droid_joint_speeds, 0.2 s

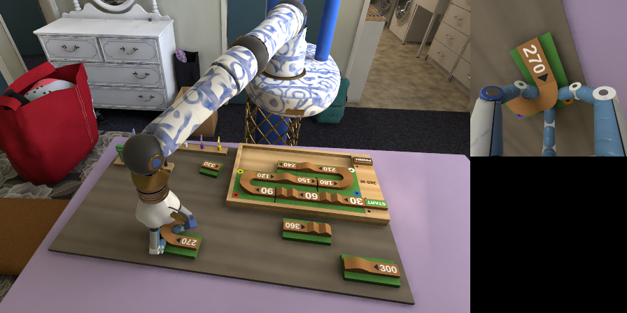R joints 16 87 -44 29 47 72 22, 647 -285 22, 0 0 -100, 51 -86 1, 28, tips 0 -24 132, 18 11 131, -17 12 131. Torso joints 576. Base. Camera 1018 -97 594, -76 -5 -65, -7 100 0

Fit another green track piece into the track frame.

[-0.01, -0.01, 0.00, 0.02, 0.00, 0.00, -0.01, 0.91, 0.000, -0.008, 0.006, 0.013, 0.009, 0.009, -0.015, 0.004, 0.012, 0.000, 0.000, 0.000, 0.00]
